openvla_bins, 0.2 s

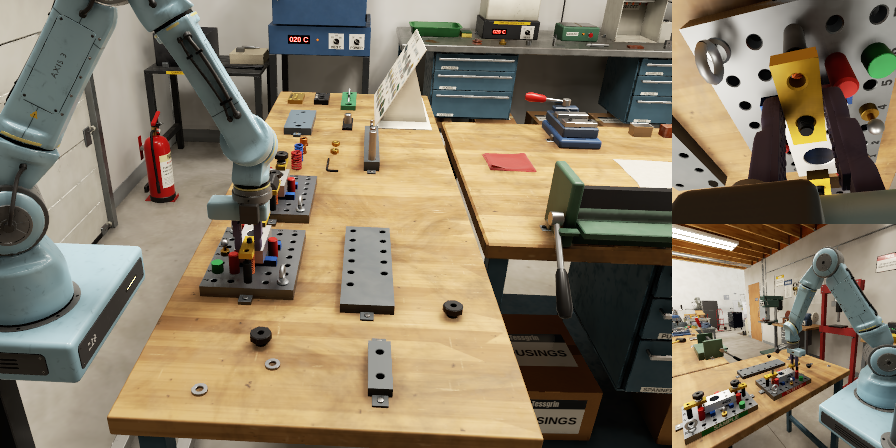R -148 35 1074, -2 90 45, -100 -3 4, 24. Base. Camera 600, 2 -89 -45

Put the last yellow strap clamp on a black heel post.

128 131 130 128 128 128 0 128 128 128
